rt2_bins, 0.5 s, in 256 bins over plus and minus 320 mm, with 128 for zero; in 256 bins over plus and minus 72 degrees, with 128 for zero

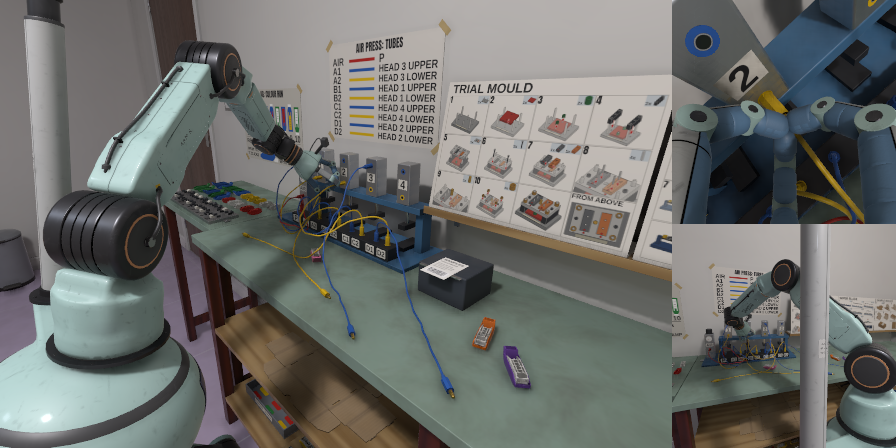R 620 266 164, 72 -36 -59, -69 -35 -63, 1, tips 0 -5 129, 8 6 132, -8 6 132. Base. Camera -111 -610 438, 60 73 -34, 77 -64 -2

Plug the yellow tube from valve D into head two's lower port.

0 124 128 128 128 128 128 219 128 121 131 137 133 132 120 133 132 128 128 128
